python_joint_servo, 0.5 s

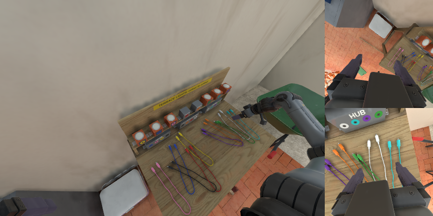R joints -47 63 56 72 -72 -8 53, 258 -769 114, 34 -5 -94, -13 -99 0, 94. L joints 162 43 -120 129 -77 53 -169, 322 210 478, 0 0 -100, 38 -92 0, 94. Torso joints 453. Base. Camera 222 -44 779, 50 -36 -79, -58 -81 0
right.servo_j([-0.825, 1.091, 0.982, 1.256, -1.262, -0.132, 0.933])
right.gripper.move(0.094)
left.servo_j([2.833, 0.743, -2.099, 2.256, -1.345, 0.922, -2.948])
left.gripper.move(0.094)
torso.move(0.453)
base.move(0.000, 0.000, 0.000)

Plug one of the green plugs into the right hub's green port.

right.servo_j([-0.827, 1.095, 0.980, 1.251, -1.269, -0.130, 0.935])
left.servo_j([2.834, 0.745, -2.097, 2.260, -1.344, 0.923, -2.945])
base.move(0.036, 0.000, 0.005)
